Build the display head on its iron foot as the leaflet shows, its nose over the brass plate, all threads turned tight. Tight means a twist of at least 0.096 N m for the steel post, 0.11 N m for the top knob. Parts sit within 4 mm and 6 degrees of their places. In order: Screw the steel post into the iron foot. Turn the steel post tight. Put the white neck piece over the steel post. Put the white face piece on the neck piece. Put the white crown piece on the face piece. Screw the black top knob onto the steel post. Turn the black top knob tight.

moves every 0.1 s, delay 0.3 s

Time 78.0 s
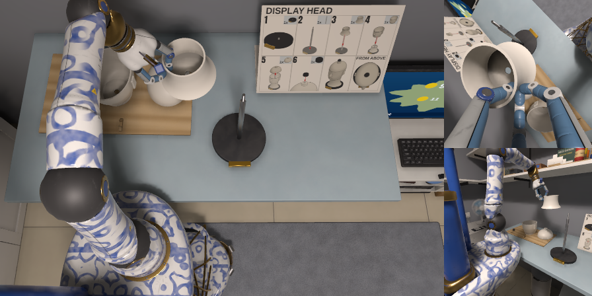C571 R468704369540591509411541479003t500490647i508507644m496506643e448648279

R527498494500507499500i493494496m505490495
R514499495
hold
hold
hold
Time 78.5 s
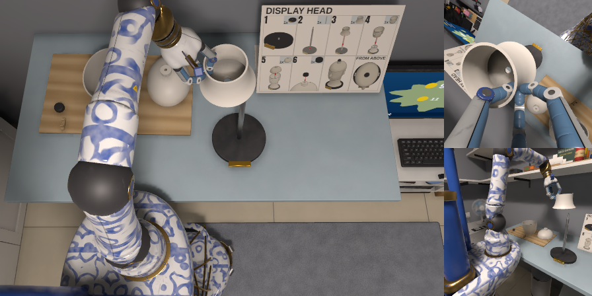C571 R490702366541591502409541496003t500490647i508506644m496506643e458649281

hold
hold
R501501496
hold
R501501496
hold
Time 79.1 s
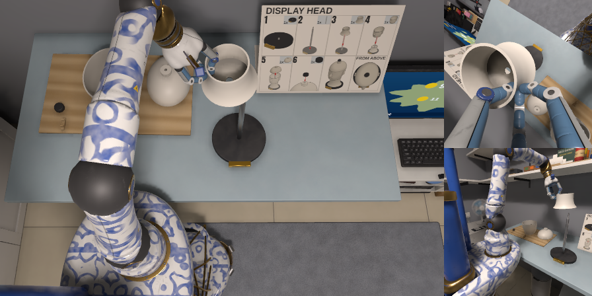C571 R490702366542591502409542496003t500490647i508506644m496506643e458649281

hold
R512502493500500502500
R522505489499500504500
R527510488498500505500
R525515489498500505500t500512493i493496495
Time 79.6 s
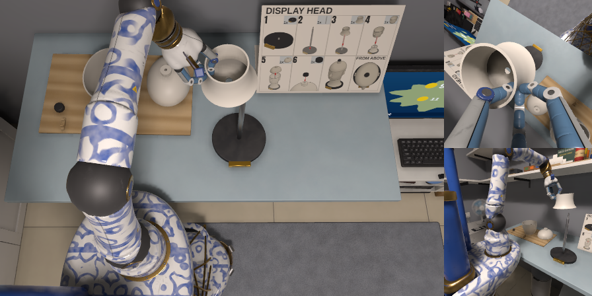C571 R490702366542591502409542496003t500490647i508506644m496506643e457649281

R516517492
R506516495
R501515497
R500513498
R501508498
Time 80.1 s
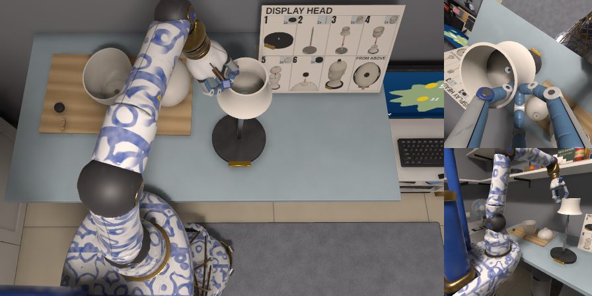C571 R500709361535594499406535495003t500490647i508506643m496506643e461649281

hold
hold
hold
R500508498500500501500
R499516498
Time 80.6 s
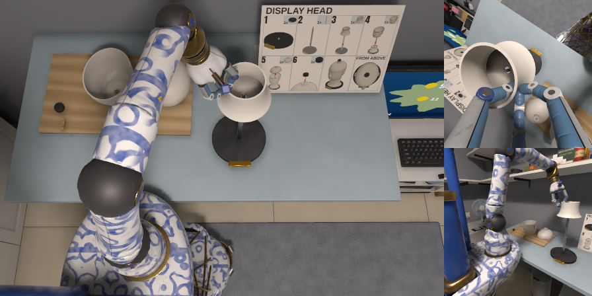C571 R500713361535594499407535495003t500490647i508506643m496506643e461649281

R500518498500500501500
R500516498501500501500
R501516497
R501517497
R501524498
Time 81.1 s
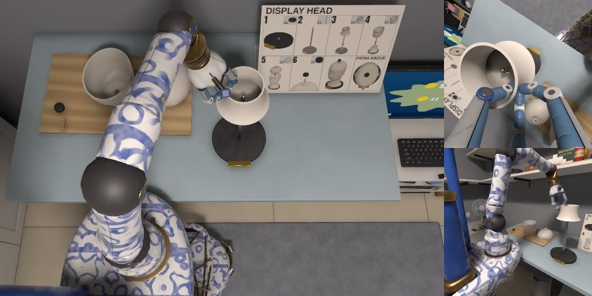C571 R499719362534594499406534495003t500490647i508506643m496506643e463649281

R501533498e514504508
R501541498500499500500
R501545498
R501547498
R501548498
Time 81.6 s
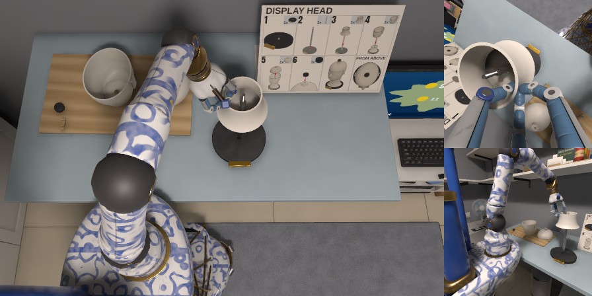C571 R500735362534594500406534495003t500490647i508506643m496506643e468651283

R501548497t500511494i494495496m505492496
R501548497
R501548498
R502546499e518518528
R502539499
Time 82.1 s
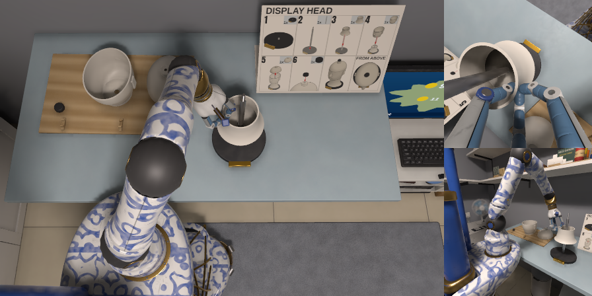C571 R500761361533594499406533495003t500490647i508506643m496506643e479657292

R501532498
R501524498
R501518499
R502514499
R502513498
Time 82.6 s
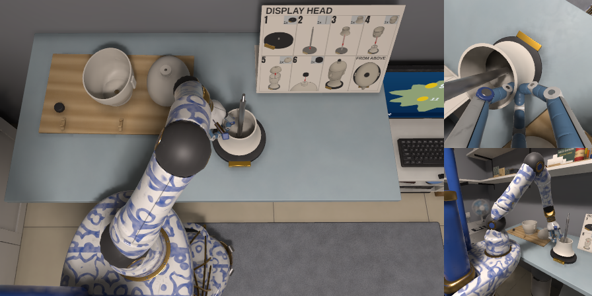C571 R500780362533594500406533495003t500490647i508506643m496506643e487664302

hold
R501505499
hold
hold
R502505499t500507497i497498499m502497499
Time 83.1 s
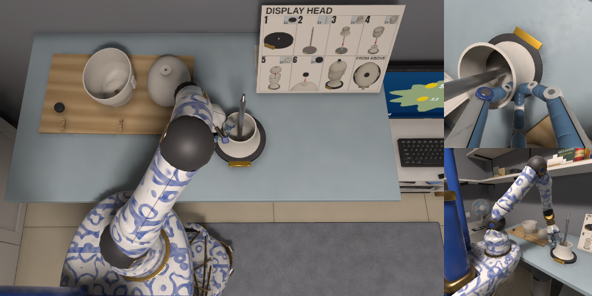C571 R500784362534594500406534495002t500489647i508505643m496505643e488666304

Rt500501500i500501500m500501500
Rt500499500i501501500m499501500
Rt500499500i501501500m498501500
Rt500498499i501501500m498500500
Rt500497499i502501500m497501500
Rt500492499i507504501m491503501
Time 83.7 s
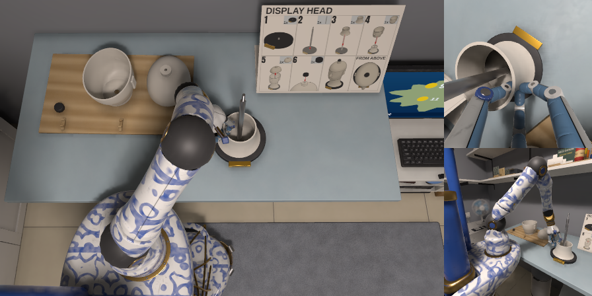C571 R500785362534594500406534495006t500487648i510506643m495506643e489667304

Rt500494500i507504502m490503503
Ri505503503m492503503
Rm495502502
R500495499m497501501
R497486499
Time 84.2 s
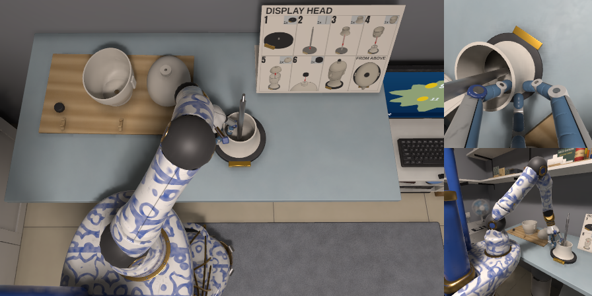C571 R500785362534594500406534495022t500480647i517510645m485509645e489667305

R490477499
R480471499
R476473499
R479481499t500502499
R488490498e492498502
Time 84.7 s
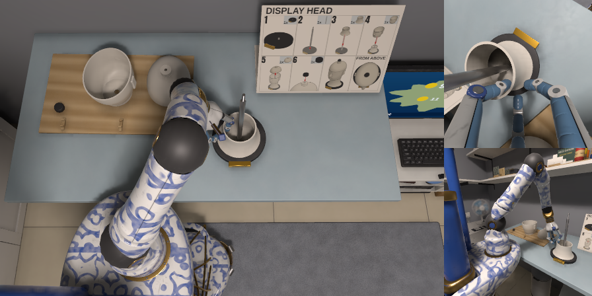C571 R495776362534594500406534495026t500478647i517510646m483510646e483662300

R496496499
hold
hold
hold
hold
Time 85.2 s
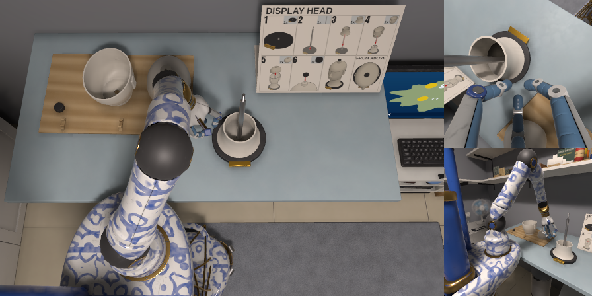C571 R489770362534594500406534495024t500480647i517510646m483510646e479659298

hold
R501500500
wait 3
R493499505500500503500t500494500i505503500m495503500
R484498513501501507500t500492500i507504500m493504500
R473496522501501511500
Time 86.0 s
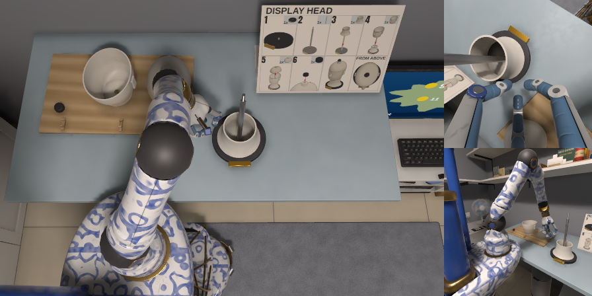C571 R488770362534594500406534495024t500480647i517510646m483510646e480659298

R464494528501501514500
R458493533500502517500
R455493535500502518500
R455493536501502518500e508525533
R454493536501502519500e506528535
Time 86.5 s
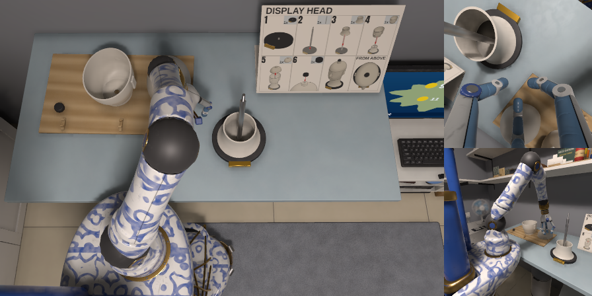C571 R474768373517599500401517497040t500472647i524514646m476514646e484664304

R453493536501502519500e502529537
R453493536501502518500
R457494533501502517500
R462495529500502516500
R471496522500502512500
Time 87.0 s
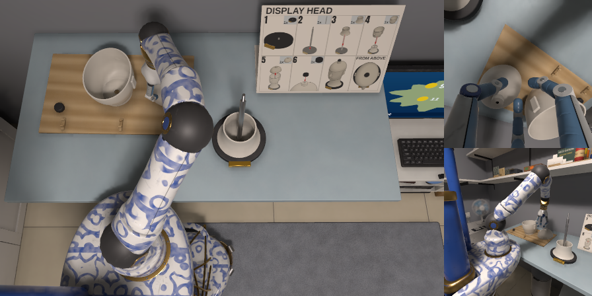C571 R448763393484599500401484501040t500472647i524514646m476514646e488677319

R481498515501501508500
R491499507501501505500
R498500501
hold
hold
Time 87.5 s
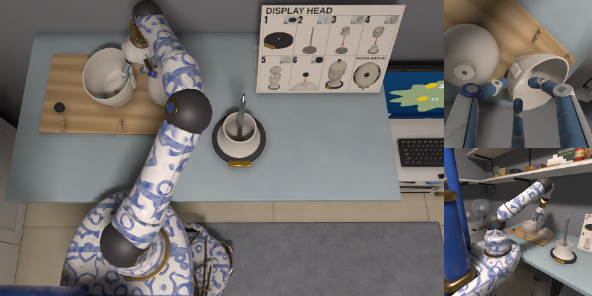C571 R432761405464593501407464503040t500472647i524514646m476514646e487685328

R495502496501505500500
R489506494501509500500
R489512493500508500500
R494518495500505500500
R499522498
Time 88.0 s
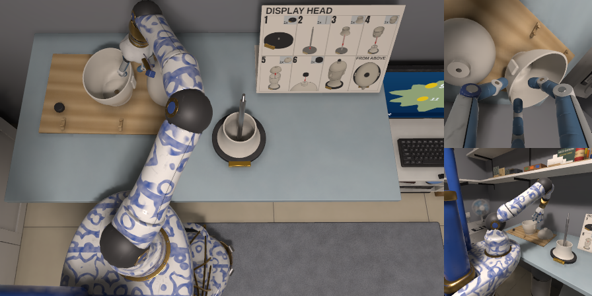C571 R429761405463593503408463508040t500472647i524514646m476514646e486684327

R501522498
R501521498
R501518498t500503500i498499500m502499500
R503511498t500503499i496498499m503498499
R504504498t500511496i486492494m513492494
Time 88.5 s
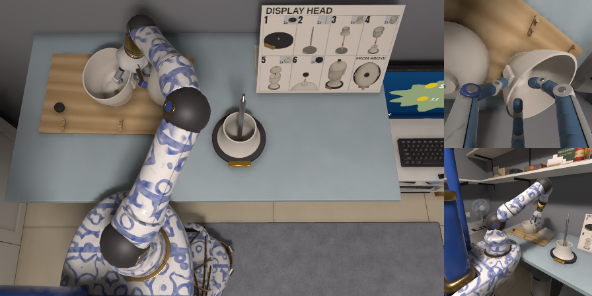C571 R427771404463593506408463514040t500472647i524514646m476514646e486686329

Rt500519491i476486487m523486487
Rt500528485i468482477m532482477
Ri476486481m525485481
R502500499t500525487i481486485m520486485
hold
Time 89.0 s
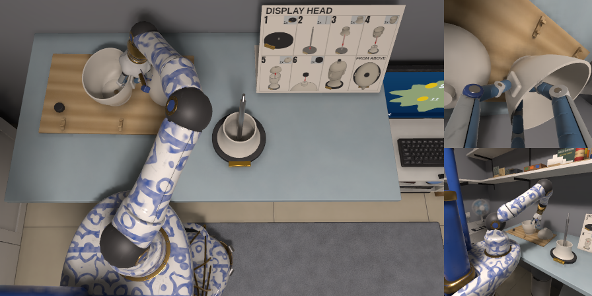C571 R427775404463593506408463514016t500480644i511507641m488508641e487687330

Rt500524486i480486484
Ri480486483m520486483
Rt500520489i485489488m515489488
Rt500516492i489491492m511491492
hold
R501499498
hold
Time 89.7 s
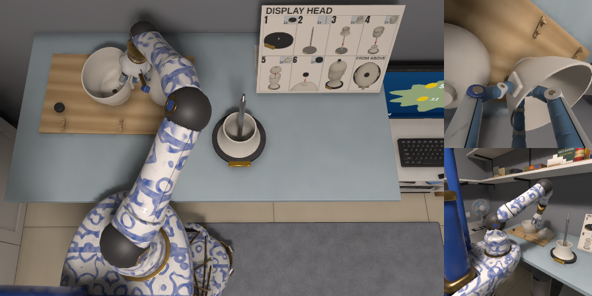C571 R427775404464593506408463514007t500483644i506506640m494507640e486687330

Rt500519491i487489491m513489491
R502499499
Ri487489490
Rm513489490
R501494498
R501483498
R503471496500504501500e493490496
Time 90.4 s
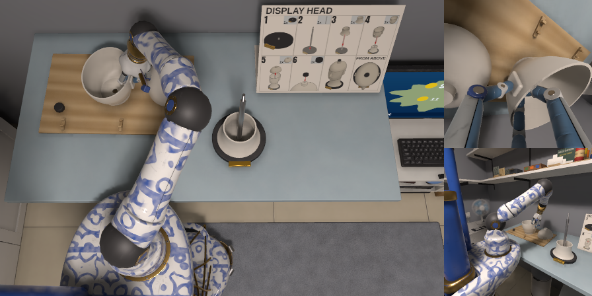C571 R427775404464593506408463514007t500483645i505506641m494506641e486687330

R506459492500510501500t500520489i485488488m515488488e494480487
R510458485500517501500t500523487i482487485m518487485
R514464478501525501500t500526484i479485481m521485481
R516471473501530501500t500527483i478484480m522484480
R517474472500532501500t500528483i477484479m523484479
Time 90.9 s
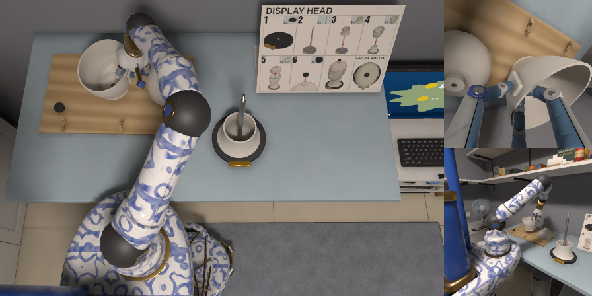C571 R429761402464593509410463523007t500483645i505506641m494506641e486681324

R518475472500532501500
R518474473500532500500
R518474473500532500500
R519473474500531501500
R521473475500531501500
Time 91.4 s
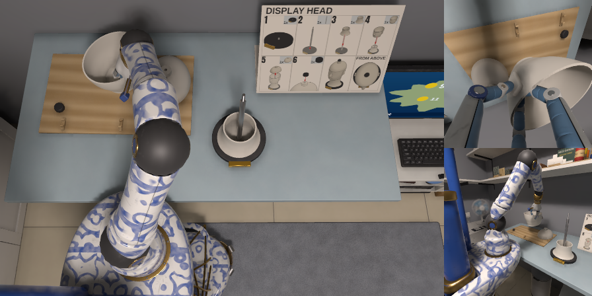C571 R437745388477593529440463571006t500484645i505506641m495506641e474655294

R522473477500532500500
R521472479500532500500
R521472481500532500500
R523473484501531500500
R524473487501531499500
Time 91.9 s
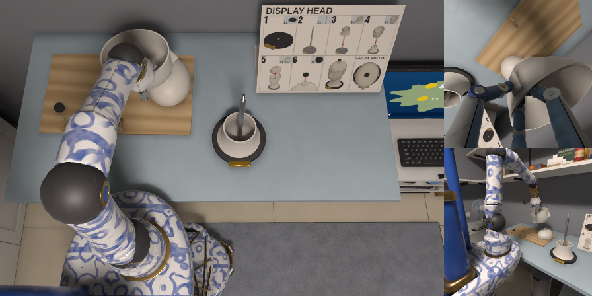C571 R446733378494593537484463592006t500484645i505506641m495506641e449647278

R525472489500532499500
R526472491500532499500e477506507
R528472492501532499500e478507512
R528472492501532499500e482506516
R528472492500532499500e485506520
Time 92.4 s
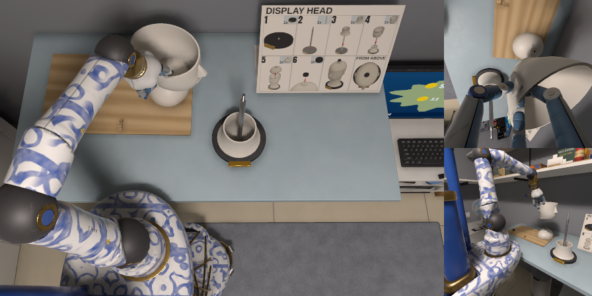C571 R458719372515593534538463585006t500484645i505506641m495506641e429649271

R528472493500532499500e486507524
R527472494501531499500e487508528
R527472494501531499500e488510532
R526474493500531499500
R525476494500529499500
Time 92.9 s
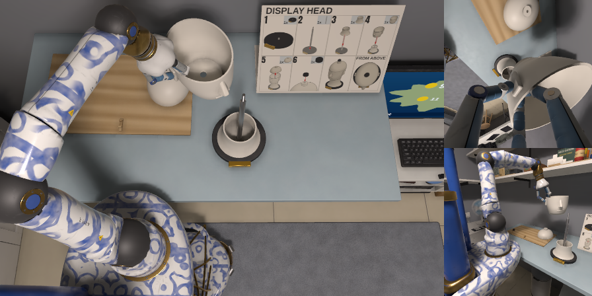C571 R474703368532593518582463545006t500484645i505506641m495506641e423652282

R522480495500523498500
R517486496500517498500
R510492497500510499500
R505496498
hold
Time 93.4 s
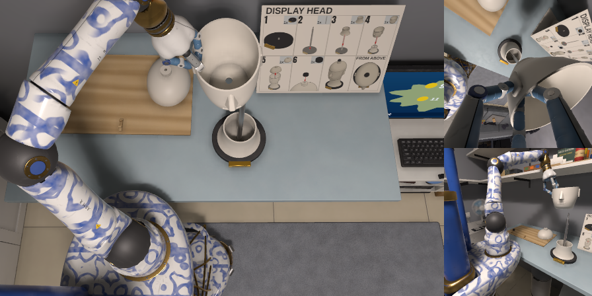C571 R485692366537593502593463506006t500484645i505506641m495506641e423655295

hold
hold
hold
hold
R502501498
R502501498500500498500
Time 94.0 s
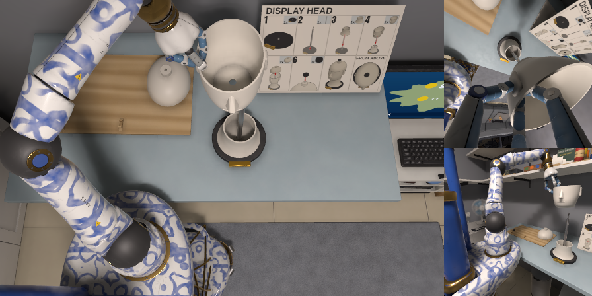C571 R487690366537593500593463500006t500484645i505506641m495506641e424656299

hold
hold
hold
R511502495500500502500
R520505491500500504500
R523511490501500505500
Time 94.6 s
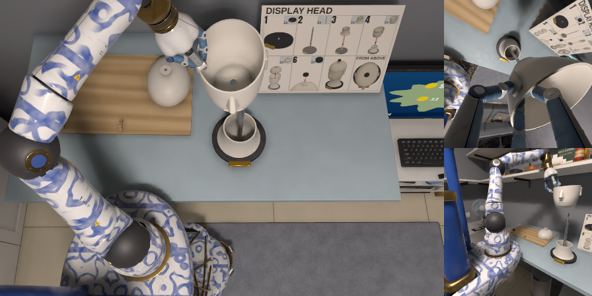C571 R487691365538592500592462500006t500484645i505506641m495506641e424656298

R519517491501500504500
R511517494
R505515497
R501513499500499499500
R501511499
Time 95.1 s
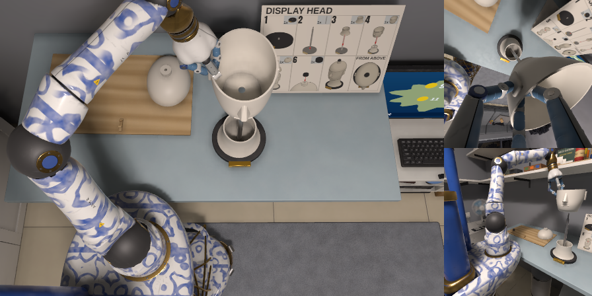C571 R495696362531595500595469500006t500484645i505506641m495506641e429655298

R502506499
hold
R501500499
hold
R501501498
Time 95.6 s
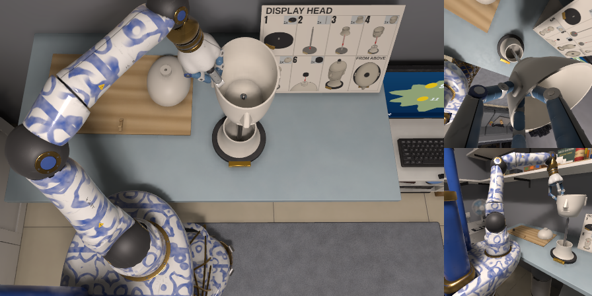C571 R495702362531595500595469501006t500484645i505506641m495506641e428655298

R501508497500498500500
R500514495500495500500
R500516495
R500515497500498500500
R501516499
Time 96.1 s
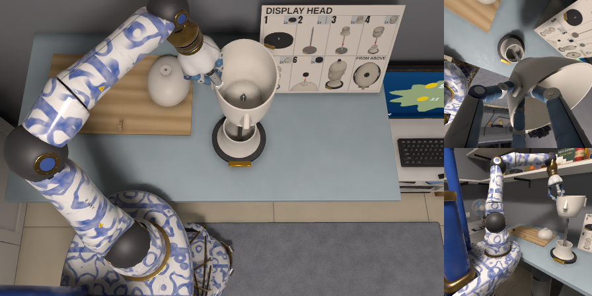C571 R495705361531595501595469504006t500484645i505506641m495506641e428654296

R501517499
R501524499
R501532498
R502540498
R502545498
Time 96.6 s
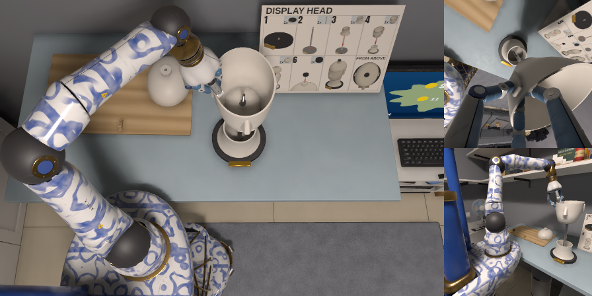C571 R495713361530595502595470506006t500484645i505506641m495506641e427654296

R501547499
R501546499
R502539498501500499500
R502532498
R501523498
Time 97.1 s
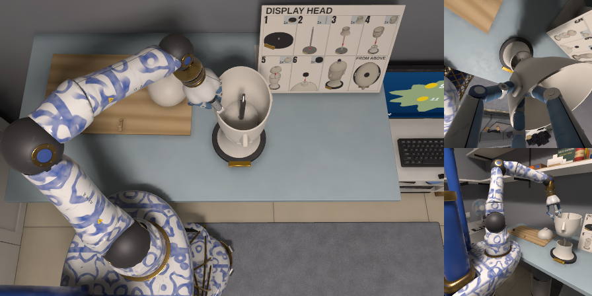C571 R495736361530595501595470506006t500484645i505506641m495506641e425657300

R502518499
R502515499
R502513499
R502507499
R501504498
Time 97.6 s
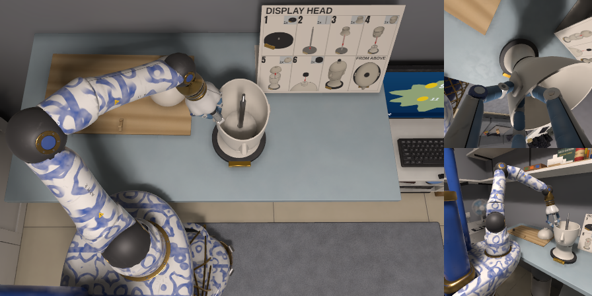C571 R495751361531595502595469505006t500484645i505506641m495507641e424660307

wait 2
R503504499m522483480
Rt500519489i485488488m515488488
Rt500503498i502498500m498498500
Rt500492501i515506505m485505505
Rt500490502i517506505m482506506
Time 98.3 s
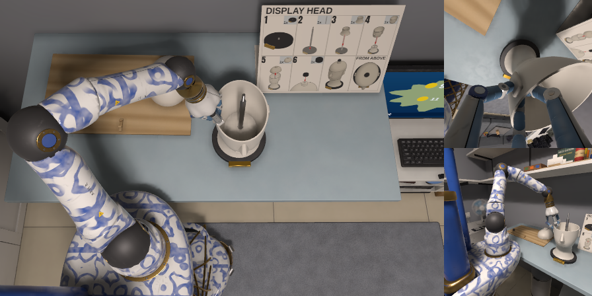C571 R495752361531595503595469505006t500484645i505506641m495507641e424660307

Rt500490503i516506505m481506506
R501501499500500501500t500496501i508503502m486504503
R501501499i502501501
R501500499500500500500t500501500
R498493499t500501500m498500500
R495484499m500499500
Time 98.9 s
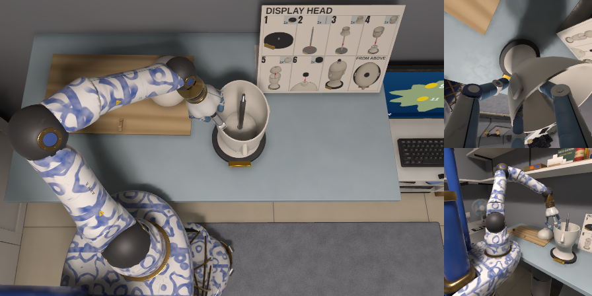C571 R495753361530595502595470506038t500473647i522513647m476514647e425660308

R489477498m501498500
R484475497m502497500
R484479498m503497499e485498484
R488486499m504498499
R495493499m504499499
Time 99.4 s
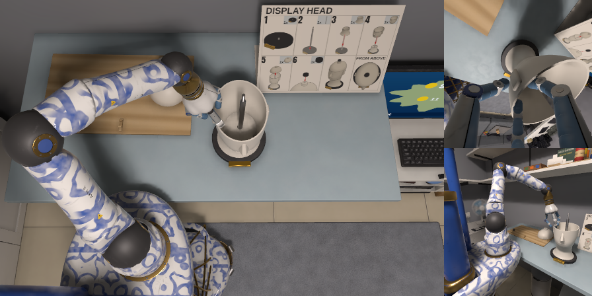C571 R491745360530595503595469506039t500475647i522513647m473515648e421658301

hold
hold
hold
hold
hold
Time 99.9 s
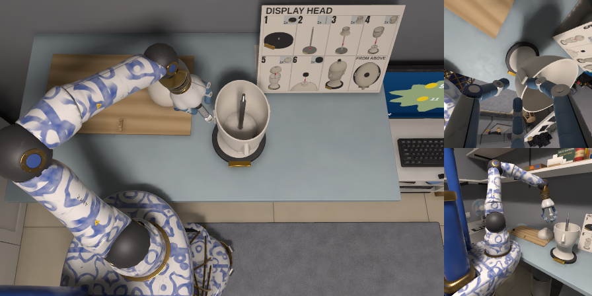C571 R486740360531595502595469506036t500475647i522513647m477513647e420657297

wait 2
R510504500500499498500t500497500i502501500m498501500
R519508501500498496500
R524511502500498495500t500498500
R523513501500498496500
R515517500501499497500
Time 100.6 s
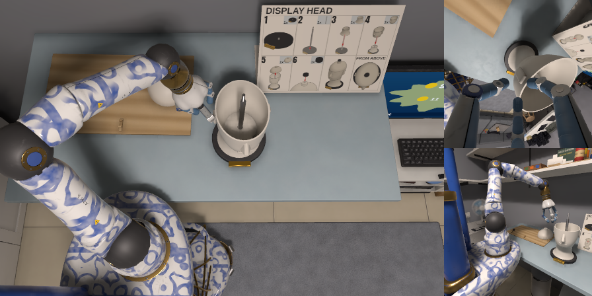C571 R490741361533594502594467507039t500472647i523513647m476513647e421658300

R508520500501499498500
R503519499
R501517499t500503500i497499500m503499500
R500511499t500504499i495497498m505498498
Rt500502500i497498500m502499500
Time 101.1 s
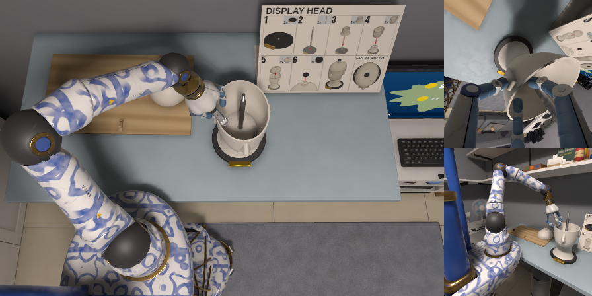C571 R497749361538593503592462509040t500472647i524514647m476514647e422660305

Rt500505500i496497500m504498500
R501501499i497498500
R501501499t500505500i495498500m504498500
Rt500499500i495498500m504497500
Ri496497500m504497500
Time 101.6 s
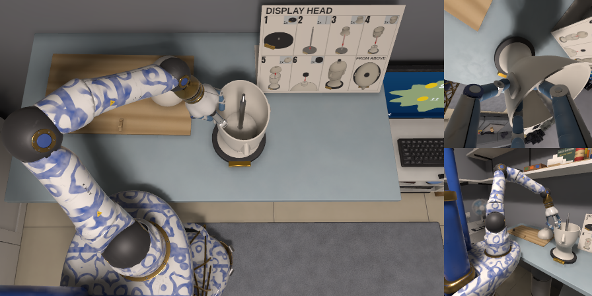C571 R496752361538593504592462509029t500477647i519511647m480511647e422661307

Ri496497500m504497500
Ri496497500m505497500
Ri495497500m505497500
Ri495497500m505497500
Ri495497500m505496500
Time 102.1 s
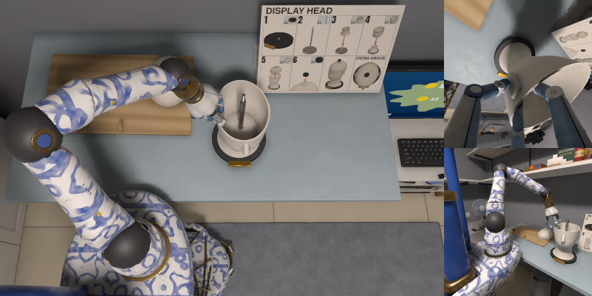C571 R496752361538593504592462509022t500476647i513508647m486509647e422661307

Ri495496499m505496499
Ri494496499m506496499
Rm506496499
Rt500504499i497497498m503497498
Rt500508498i493495495m507495495
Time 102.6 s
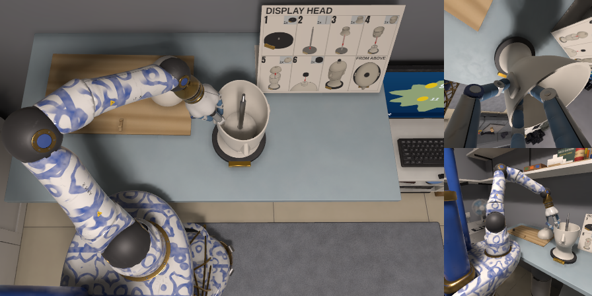C571 R496752361538593504592462509013t500475647i507505647m492505647e422661307

Rt500511496i489494492m511493492
Rm510494493
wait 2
R502501500500502500500
R502501501500504500500
R502501503500505499500
R501501503500505499500
